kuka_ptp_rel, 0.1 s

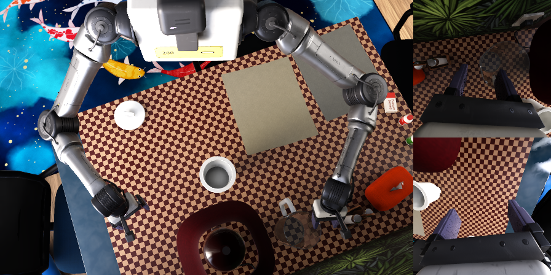R joints 45 35 -46 96 -122 89 7, 565 -201 1077, 17 21 -96, 59 -81 -7, 94. L joints 48 60 -60 88 56 -58 -149, 598 443 1050, 48 2 -88, 4 -100 0, 55. Torso joints 525. Base. Camera 642 51 2297, -27 0 -96, 1 100 0

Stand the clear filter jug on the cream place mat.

L: PTP_REL {A1 -0.16, A2 -0.82, A3 -0.19, A4 -1.36, A5 -0.22, A6 0.69, A7 -0.44}
